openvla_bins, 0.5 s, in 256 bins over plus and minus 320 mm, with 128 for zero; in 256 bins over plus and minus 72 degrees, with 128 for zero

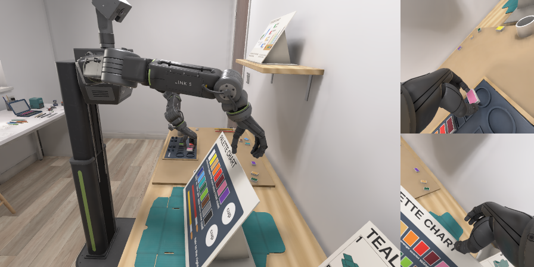R 128 50 643, -18 92 36, 96 10 25, 47, tips 13 9 104, 18 69 105, 3 69 105, -11 69 102, -23 71 91. L -53 78 1206, -3 94 35, -99 -7 11, 16, tips 13 -18 104, 13 -55 105, 5 -38 52, -8 -35 48, -18 -34 43. Base. Camera 563, 3 -93 -36

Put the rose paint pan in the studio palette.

128 128 128 128 128 128 147 128 128 128 128 128 128 128 128 128 128 128 128 128 128 128 129 127 144 128 123 126 3 128 128 128 128 128 128 128 128 128 128 128 128 128 128 128 128 128 128
